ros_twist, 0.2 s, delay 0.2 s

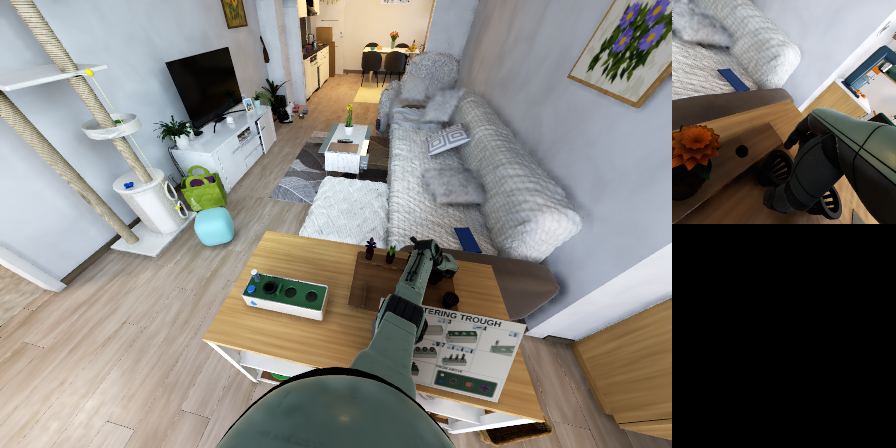R 690 -450 76, 1 -4 -100, 20 -98 4, 48, tips 19 10 149, 19 103 150, 8 53 90, -14 48 80. Base. Camera 138 -1 930, 71 0 -70, 0 -100 0

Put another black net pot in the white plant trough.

twist: {linear: {x: -0.003, y: -0.002, z: -0.006}, angular: {x: 0.00, y: 0.00, z: 0.00}}
gripper: {position: 0.042}
thumb: {thumb_x: 0.000, thumb_y: 0.020, thumb_z: 0.000}
index: {index_x: 0.000, index_y: -0.019, index_z: 0.000}
middle: {middle_x: 0.000, middle_y: 0.000, middle_z: 0.000}
ring: {ring_x: 0.000, ring_y: 0.000, ring_z: 0.000}
cmd_vel: {linear: {x: 0.000, y: 0.000}, angular: {z: 0.00}}
